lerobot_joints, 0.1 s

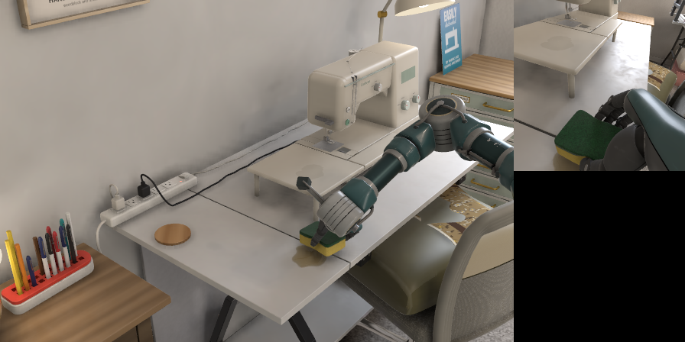R joints 107 72 -126 110 -124 108 0, 433 -484 44, 32 -39 -86, -68 -73 8, 52, tips 16 12 124, 21 80 125, 4 79 125, -13 75 122, -28 75 109. Torso joints 563. Camera 646 705 833, -5 -89 -46, -100 6 -2
{"j1.pos": 107.2, "j2.pos": 72.0, "j3.pos": -126.5, "j4.pos": 110.2, "j5.pos": -124.5, "j6.pos": 108.0, "j7.pos": -0.1, "grip.pos": 54, "thumb_x.pos": 15.8, "thumb_y.pos": 12.1, "thumb_z.pos": 124.3, "index_x.pos": 21.1, "index_y.pos": 79.8, "index_z.pos": 125.3, "middle_x.pos": 4.0, "middle_y.pos": 79.1, "middle_z.pos": 125.2, "ring_x.pos": -12.7, "ring_y.pos": 75.3, "ring_z.pos": 122.1, "little_x.pos": -27.5, "little_y.pos": 74.9, "little_z.pos": 109.1, "t1.pos": 562.9}

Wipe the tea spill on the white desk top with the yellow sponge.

{"j1.pos": 107.3, "j2.pos": 71.9, "j3.pos": -126.4, "j4.pos": 110.1, "j5.pos": -124.3, "j6.pos": 108.1, "j7.pos": -0.3, "grip.pos": 39, "thumb_x.pos": 15.4, "thumb_y.pos": 16.4, "thumb_z.pos": 124.2, "index_x.pos": 21.1, "index_y.pos": 77.7, "index_z.pos": 125.1, "middle_x.pos": 4.1, "middle_y.pos": 78.0, "middle_z.pos": 124.3, "ring_x.pos": -12.5, "ring_y.pos": 73.4, "ring_z.pos": 121.9, "little_x.pos": -27.4, "little_y.pos": 75.3, "little_z.pos": 109.1, "t1.pos": 563.0}
